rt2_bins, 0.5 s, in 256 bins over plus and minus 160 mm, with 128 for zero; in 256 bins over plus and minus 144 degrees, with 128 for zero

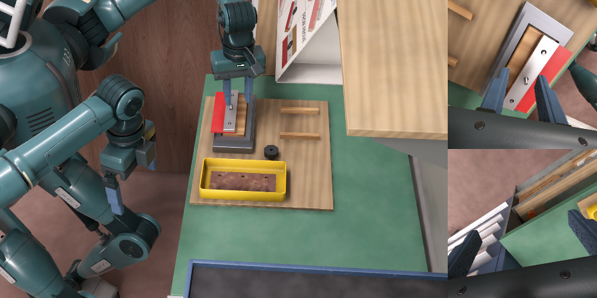R 392 -141 162, 0 0 -100, 0 100 0, 110. L 439 224 108, -1 -1 -100, -81 -59 1, 34. Base. Camera 895 -820 1049, -31 65 -69, 91 41 -2

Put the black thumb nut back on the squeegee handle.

0 128 128 128 128 128 128 0 170 108 125 128 128 165 138 128 128 128
